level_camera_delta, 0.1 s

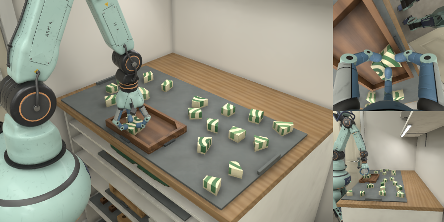R -140 664 990, -3 100 2, -96 -3 29, 32, tips 0 -25 133, 21 12 133, -21 11 133. Base. Camera 1592, -1 52 85, 100 3 0

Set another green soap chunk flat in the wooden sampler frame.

R500496500500500500497t500499500i501500500m499500500 B500500500
